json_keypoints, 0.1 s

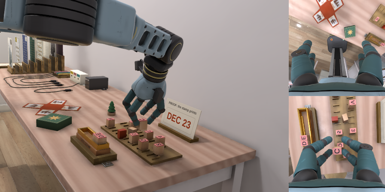R 425 -433 109, 22 37 -90, 87 -49 1, 20, tips 19 -18 131, 19 18 131, -19 20 131, -19 -19 131. L 451 11 328, 0 0 -100, 0 -100 0, 112, tips 19 66 131, 19 -66 131, -19 -66 131, -19 66 131. Camera -208 -823 348, 83 50 -24, 53 -85 6
{"right": {"points": [398.9, -476.7, 217.4, 407.9, -422.7, 108.7, 442.6, -442.4, 109.2], "thumb": [18.6, -17.9, 131.2], "index": [18.6, 18.2, 130.9], "middle": [-18.6, 19.5, 131.4], "ring": [-18.6, -18.7, 131.1]}, "left": {"points": [451.1, 10.5, 448.2, 450.7, -55.1, 328.1, 450.7, 76.6, 328.4], "thumb": [18.6, 66.1, 131.0], "index": [18.6, -66.1, 131.0], "middle": [-18.6, -66.1, 131.0], "ring": [-18.6, 66.1, 131.0]}}

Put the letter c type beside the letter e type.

{"right": {"points": [359.1, -411.5, 218.6, 364.6, -356.1, 110.4, 400.7, -374.0, 110.5], "thumb": [18.6, -18.1, 131.2], "index": [18.6, 18.6, 131.0], "middle": [-18.6, 17.8, 130.9], "ring": [-18.6, -16.7, 131.1]}, "left": {"points": [451.0, 10.5, 448.1, 450.9, -55.2, 328.1, 450.9, 76.5, 328.2]}}
